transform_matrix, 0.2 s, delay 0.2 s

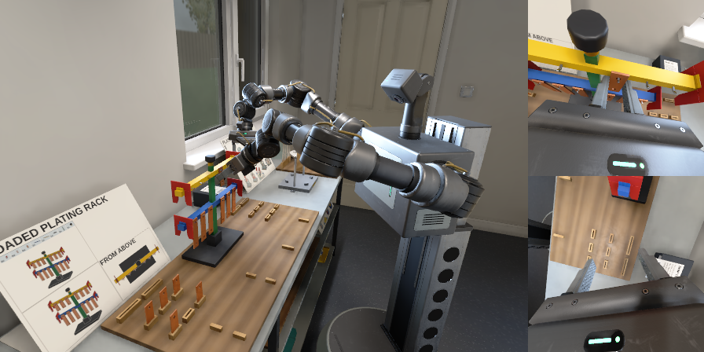R 561 -338 250, 4 38 -92, 100 -8 1, 76. L 659 -84 279, 67 -39 -63, -51 -86 0, 24. Base. Camera 671 915 654, -14 -92 -36, -99 15 1
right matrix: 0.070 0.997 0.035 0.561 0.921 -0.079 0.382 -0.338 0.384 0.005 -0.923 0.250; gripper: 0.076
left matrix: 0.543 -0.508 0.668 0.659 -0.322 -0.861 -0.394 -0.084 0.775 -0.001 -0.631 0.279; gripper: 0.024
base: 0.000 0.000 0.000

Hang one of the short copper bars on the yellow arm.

right matrix: 0.071 0.997 0.035 0.561 0.921 -0.079 0.382 -0.338 0.384 0.005 -0.924 0.250
left matrix: 0.542 -0.509 0.669 0.660 -0.319 -0.861 -0.396 -0.084 0.777 0.001 -0.629 0.279; gripper: 0.039
